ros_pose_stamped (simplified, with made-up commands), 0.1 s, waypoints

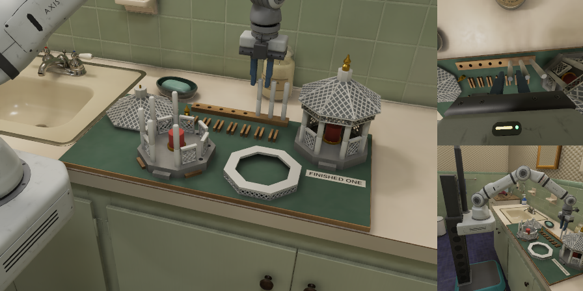R 650 -331 929, 0 0 -100, 5 -100 0, 25. Base. Camera -342 -560 1413, 78 27 -56, 34 -94 2
pose: {position: {x: 0.6498, y: -0.3313, z: 0.9287}, orientation: {x: -1.000, y: -0.024, z: 0.000, w: 0.001}}
gripper: {position: 0.0254}
base: {forward: 0.0000, left: 0.0000, turn_left: 0.000}

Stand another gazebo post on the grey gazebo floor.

pose: {position: {x: 0.6494, y: -0.3312, z: 0.9238}, orientation: {x: -1.000, y: -0.025, z: -0.002, w: 0.003}}
gripper: {position: 0.0004}
base: {forward: 0.0001, left: 0.0000, turn_left: 0.000}
